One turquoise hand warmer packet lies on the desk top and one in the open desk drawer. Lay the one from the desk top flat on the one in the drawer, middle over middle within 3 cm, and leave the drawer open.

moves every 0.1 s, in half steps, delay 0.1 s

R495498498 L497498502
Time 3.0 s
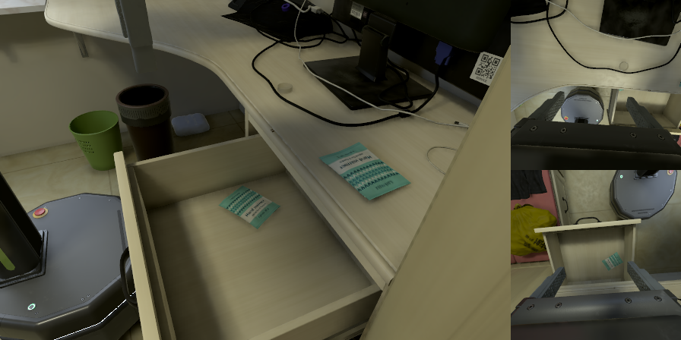C539 R465536347500600500460500592110e427463288 L498531447500600500540500408110e430500461

R504502500500496500500
R519510501500492500500
R527518503500488500500
R545530507499480498500
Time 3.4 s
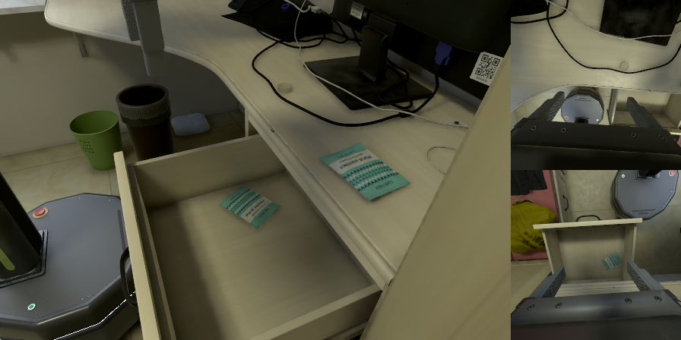C539 R469538348499600500455500590110e428484288 L498531447500600500540500408110e430500461

R564542513499474498500
R573548517500470500500
R573550517500468500500
R575550516499468498500 L494498501
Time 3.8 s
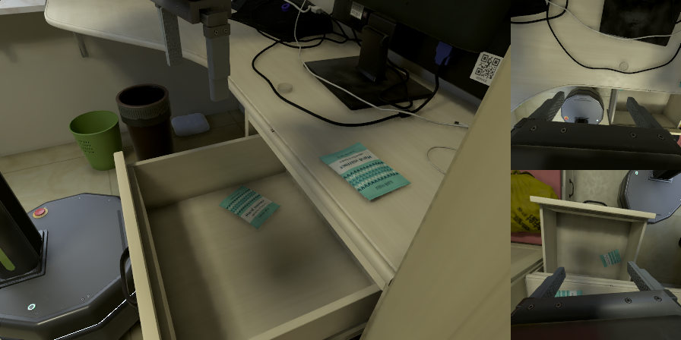C539 R485549351499600501437499578110e435516302 L499531447500600500540500408110e430500461

R576550513498468497500
R576548513498468497500
R576548513499468498500
R578550514499468498500
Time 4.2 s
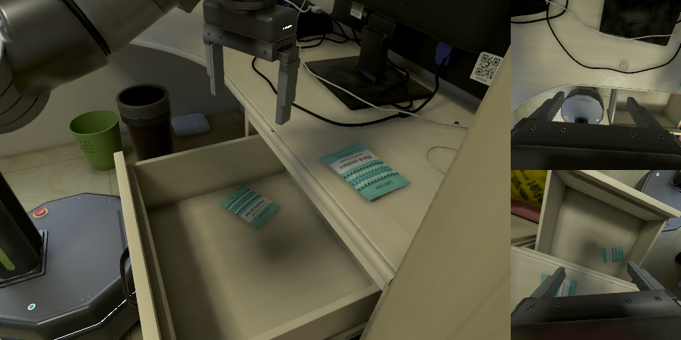C539 R502560354499600501420499560110e442529319 L498531447500600500540500408110e430500461

R578550514498468497500
R577548512498468497500
R577548512499468498500
R567542509501472497500
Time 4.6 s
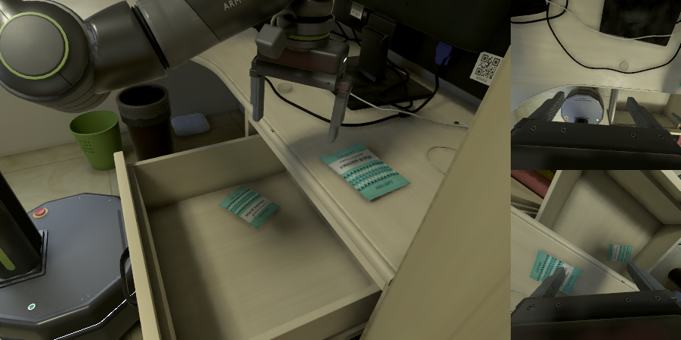C539 R519571358498600500408498539110e451532335 L498531447500600500540500408110e430500461

R553532505500478496500
R532516500498486497500
R513504499 L494498501
R501498497
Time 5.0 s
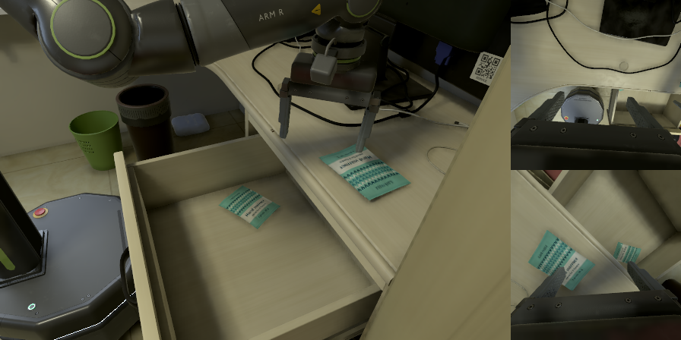C539 R527576359499600500404499528110e456530342 L498531447500600500540500408110e430500461

hold
hold
hold
R497496499
R496494500
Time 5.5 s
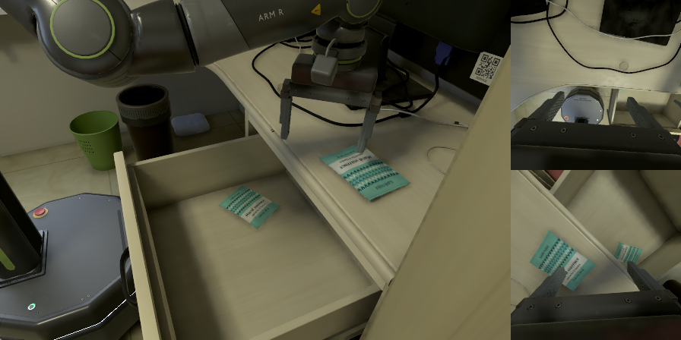C539 R527576359499600500404499529110e456530342 L498531447500600500540500408110e430500461

hold
hold
R503514501
R507532501501500497500
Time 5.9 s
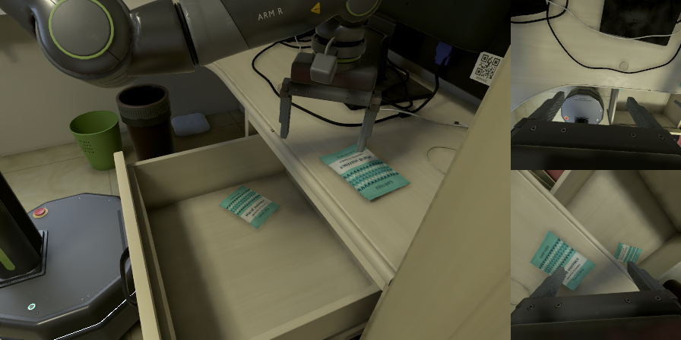C539 R527577359500600500404500529110e456530342 L498531447500600500540500408110e430500461

R505536502
R501532502
R497522502
R494514501
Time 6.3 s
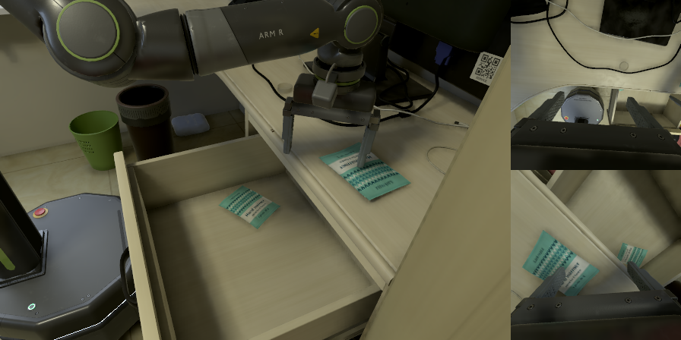C539 R528585359500600501404500529110e456532344 L498531447500600500540500408110e430500461

R484506504
R473502508499502498500
R460508511495500487500
R451514515490500474500
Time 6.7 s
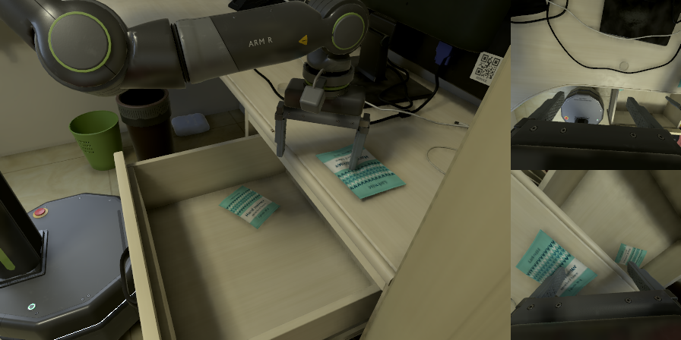C539 R524586360505600499404505529110e450537342 L498531447500600500540500408110e430500461

R448516517489500467500
R448516517490500465500
R450516516490500465500
R453516514490500465500
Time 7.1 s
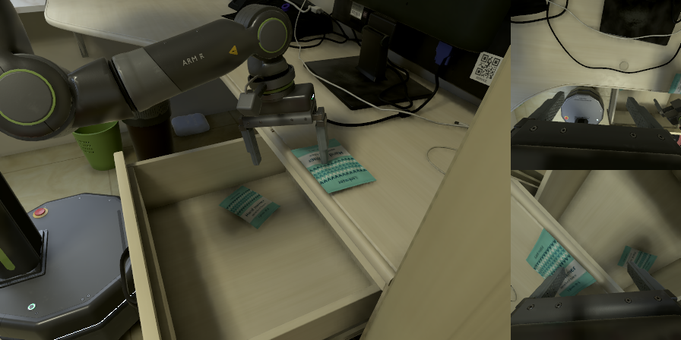C539 R513590363531595491409532527110e430550339 L498531447500600500540500408110e430500461

R463516511490500465500
R475512509491500466460
R493500504491500471460
R506490499491500475460
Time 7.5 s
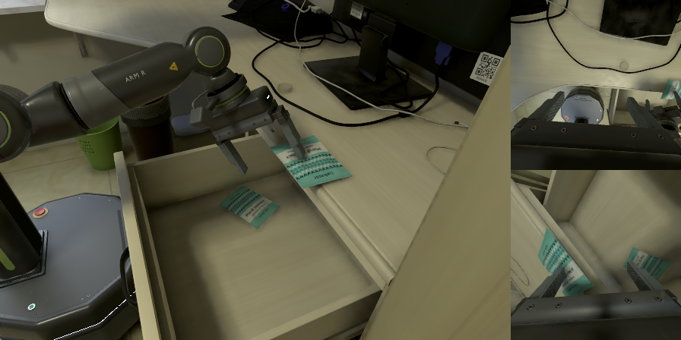C539 R508592365553583484421556524110e413557342 L498531447500600500540500408110e430500461

R511482496491500475500
R513480495492500473460
R514478497492500473460
R512478498492500473460
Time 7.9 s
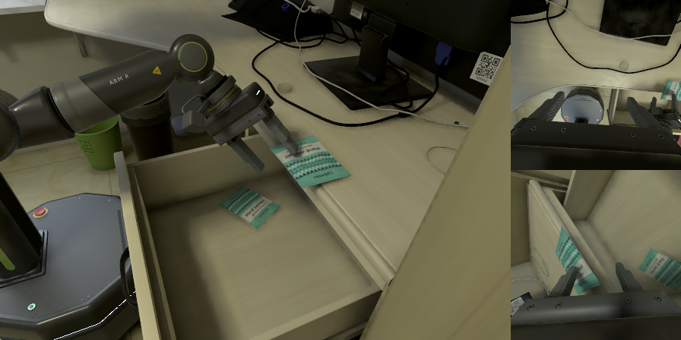C539 R511589364568570480433571520054e408559344 L498531447500600500540500408110e430500461

R511478496491500471466
R513480495492500473500
R511482496492500477500
R506486499494500481500
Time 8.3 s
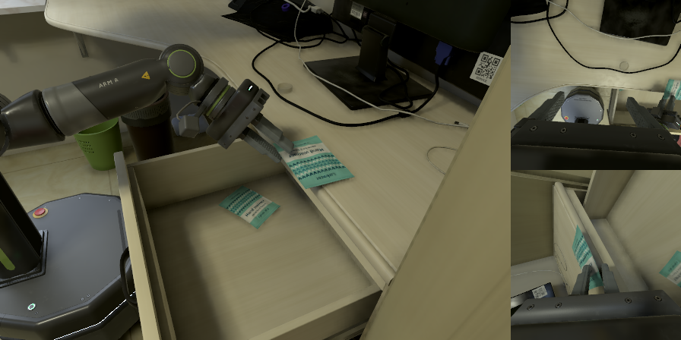C539 R514585363581554476448584516020e403561346 L498531447500600500540500408110e430500461

R503490501
hold
hold
R497498499500500500486
hold
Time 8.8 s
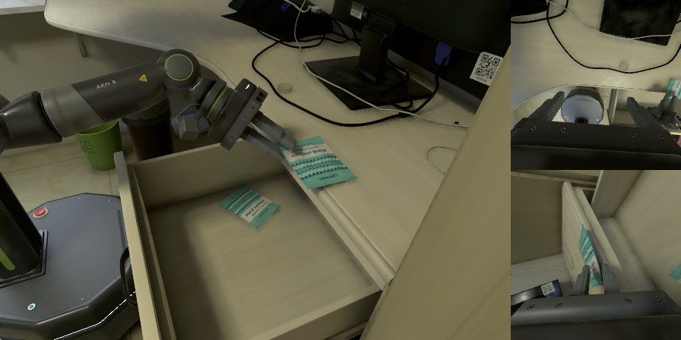C539 R515584363583550475452587515020e402561346 L498531447500600500540500408110e430500461

hold
hold
hold
hold
hold
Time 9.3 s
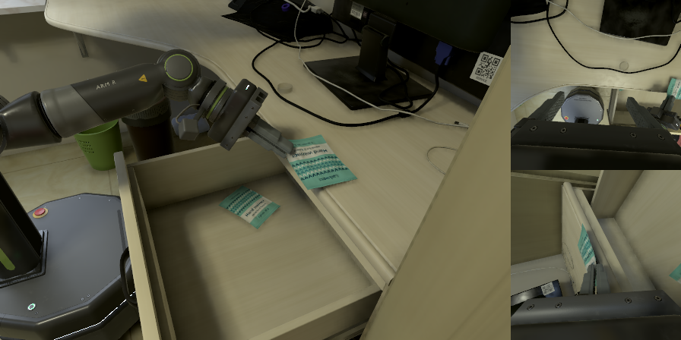C539 R515584363583550475452587515003e402561346 L498531447500600500540500408110e430500461

hold
hold
R484484504499500503500
R470470508501500506500
R456464506502496508500
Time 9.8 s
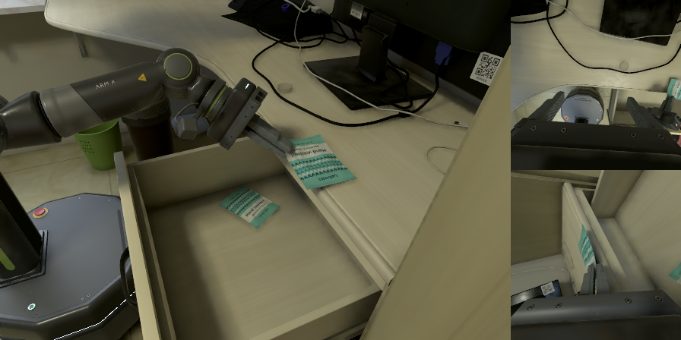C539 R513582363582551475451586515003e401561346 L498531447500600500540500408110e430500461

R445464503502492512500
R434468496502484517500
R427478492503476519500
R427494497503472519500
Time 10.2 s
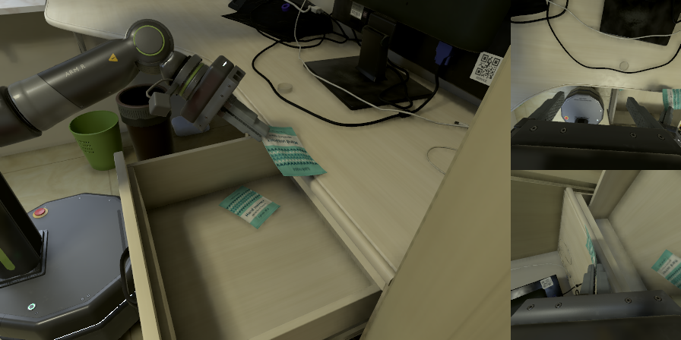C539 R500575363578560484441580511003e394559336 L498531447500600500540500408110e430500461

R435510506503470519500
R459536525501470511500
R485558543501470502500
R504572553501472497500
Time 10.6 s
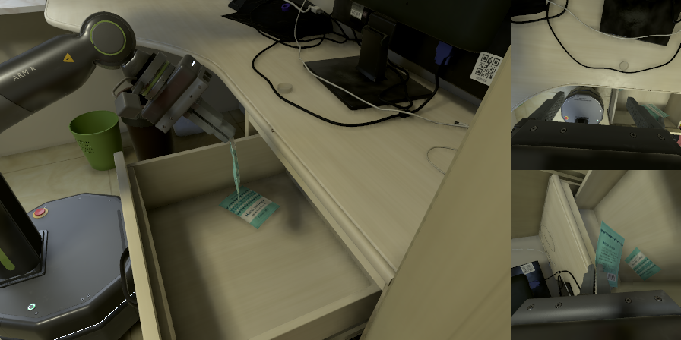C539 R490580366573568502432573498003e386557331 L498531447500600500540500408110e430500461

R515580556502474495500
R520582557502474495500
R520580557501476497500
R517572552501478497500
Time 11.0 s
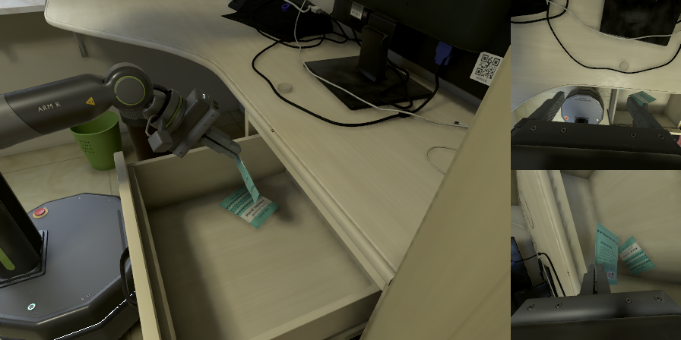C539 R493598378573566517436575485003e386561342 L498531447500600500540500408110e430500461

R514562545501482497500
R510546535501486497500
R506532527501490497500
R501518513
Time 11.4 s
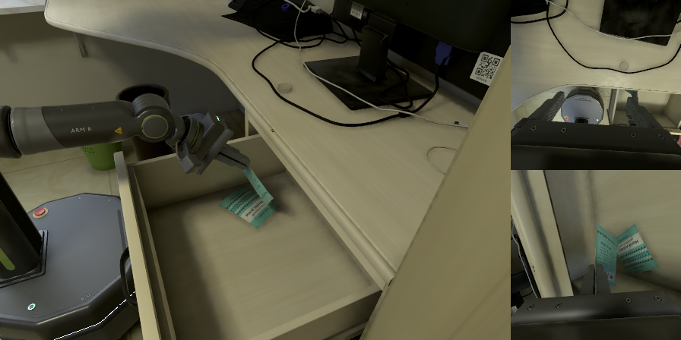C539 R496611387572564526440577478003e389562348 L498531447500600500540500408110e430500461

R498504505500498500500
hold
hold
hold
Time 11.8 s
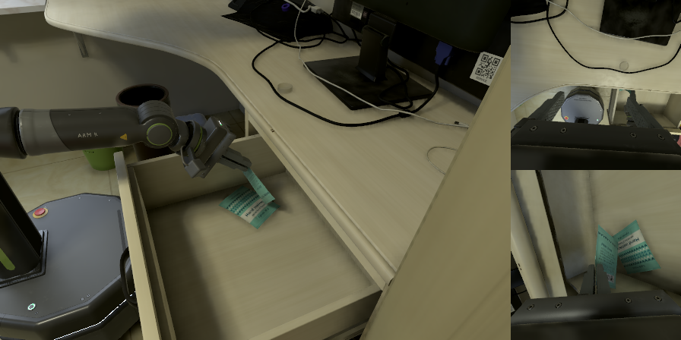C539 R497612388572564527440577477003e390562348 L498531447500600500540500408110e430500461

hold
hold
hold
hold
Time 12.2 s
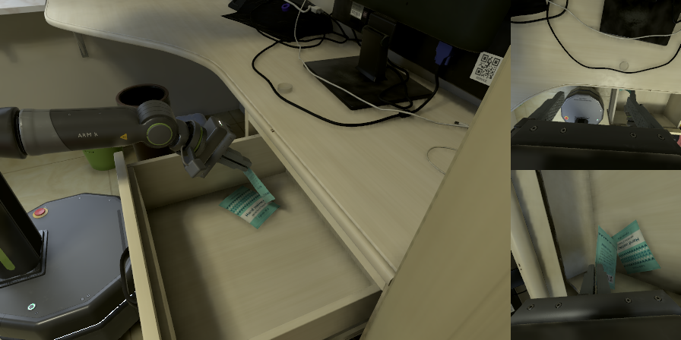C539 R497612388572564527440577477003e390562348 L498531447500600500540500408110e430500461

hold
hold
hold
hold
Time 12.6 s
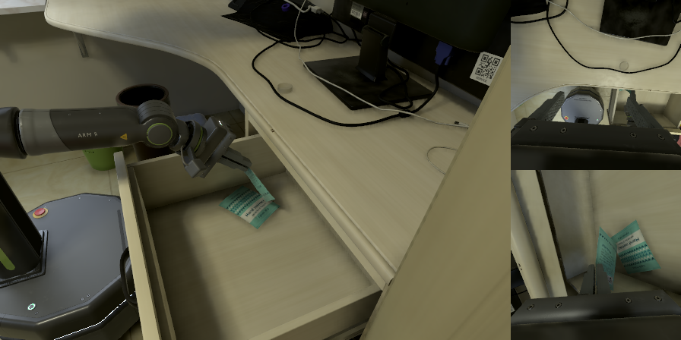C539 R497612388572564527440577477003e390562348 L498531447500600500540500408110e430500461

hold
hold
hold
hold
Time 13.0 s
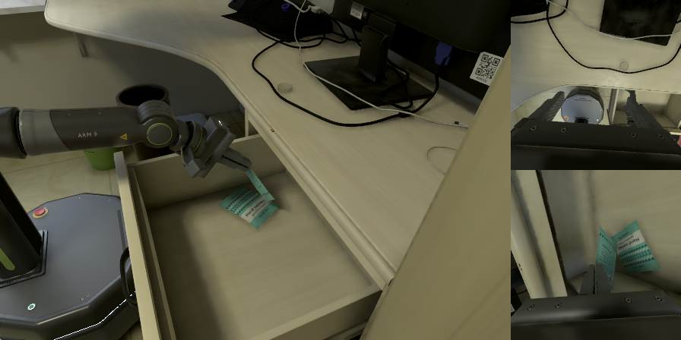C539 R497612388572564527440577477003e390562348 L498531447500600500540500408110e430500461

R492534498497500506500
R485566494495498512500
R480564493494498515500
R475548491494500517500
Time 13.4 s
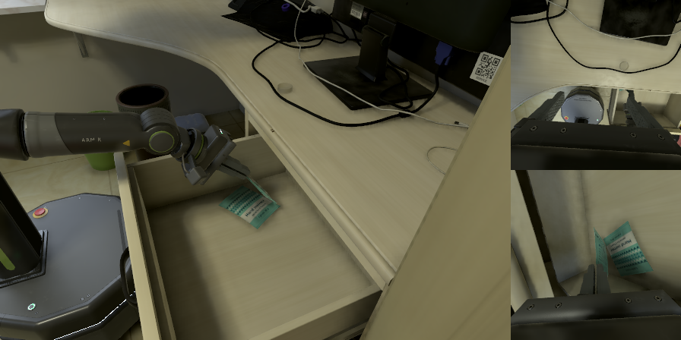C539 R495622387567569526436572475003e391563350 L498531447500600500540500408110e430500461

R475540491494500517500
R476540493494500517500
R478540494494500515500
R481540495494500515500
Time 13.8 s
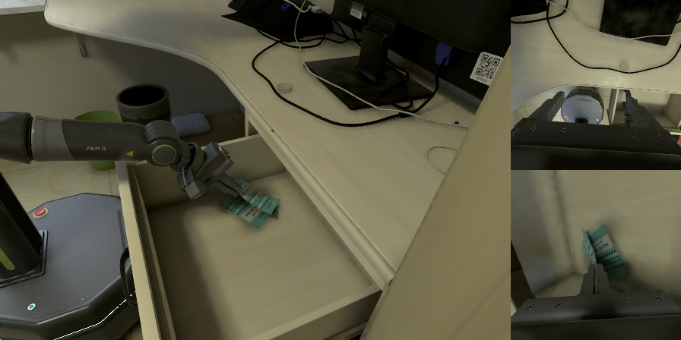C539 R490631385558578523427562471003e393563351 L498531447500600500540500408110e430500461

R488524495
R495506498
hold
hold
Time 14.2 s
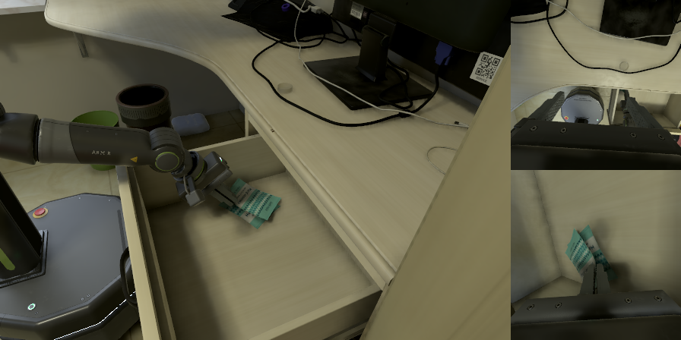C539 R488636385554582521424558470003e394563351 L498531447500600500540500408110e430500461

hold
hold
R499498503
R501498502
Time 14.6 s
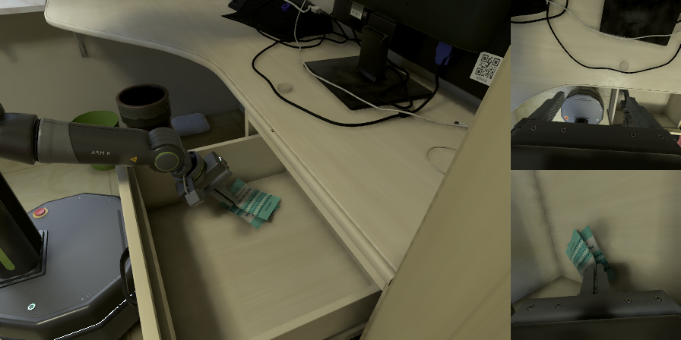C539 R488636385554582521424558470003e394563352 L498531447500600500540500408110e430500461

hold
hold
R498498501
hold
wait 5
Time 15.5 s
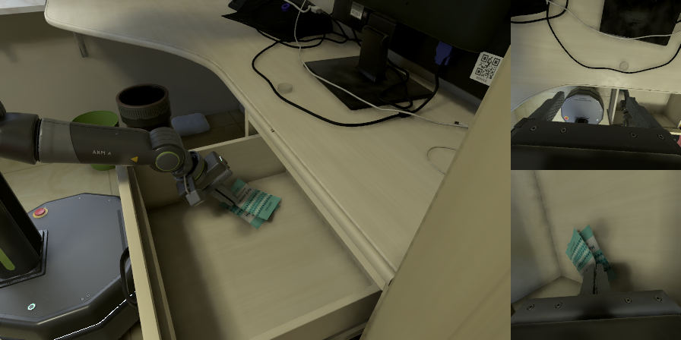C539 R488636385554582521424558470003e394563352 L498531447500600500540500408110e430500461

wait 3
R498498501498502501522
R496498500499502503500
R489494497
R483488494
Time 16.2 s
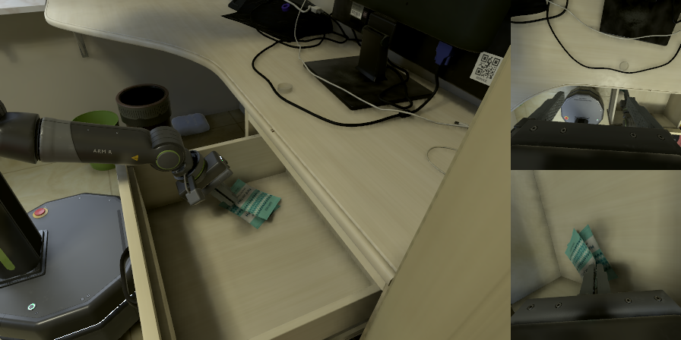C539 R488636385553582521423557471003e394563352 L498531447500600500540500408110e430500461

R481470495
R481450495500500500536
R489424497
R496406500
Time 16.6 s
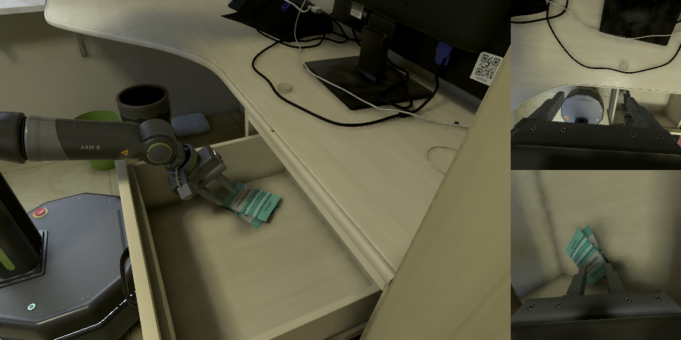C539 R485630383553582521423557471039e389562349 L498531447500600500540500408110e430500461

R499400503
R501402502
R500416500
R498436501
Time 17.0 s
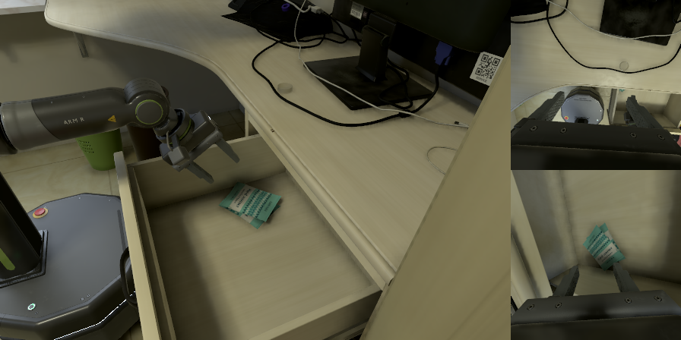C539 R484609383553582520423557471060e387561344 L498531447500600500540500408110e430500461

R498464501
R498486501
hold
hold
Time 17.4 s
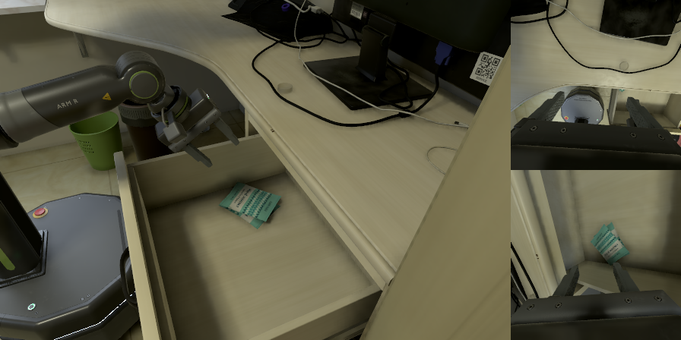C539 R484600383553582521423557471060e388561342 L498531447500600500540500408110e430500461

hold
hold
hold
hold
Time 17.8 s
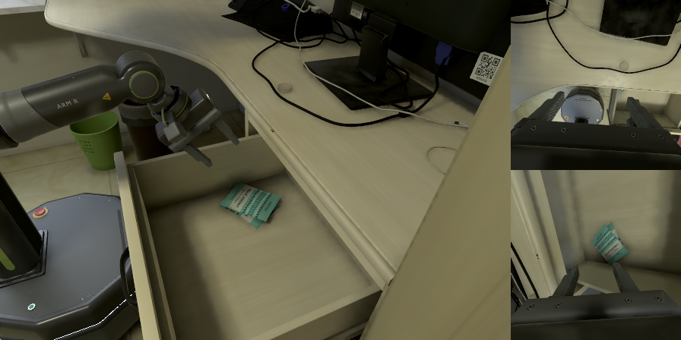C539 R484600383553582521423557471060e388561342 L498531447500600500540500408110e430500461

hold
hold
hold
hold
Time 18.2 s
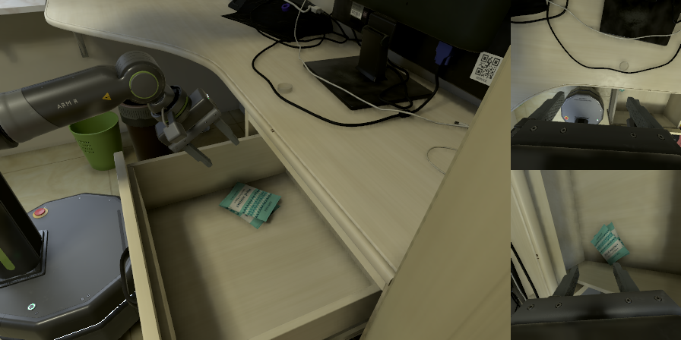C539 R484600383553582521423557471060e388561342 L498531447500600500540500408110e430500461

done
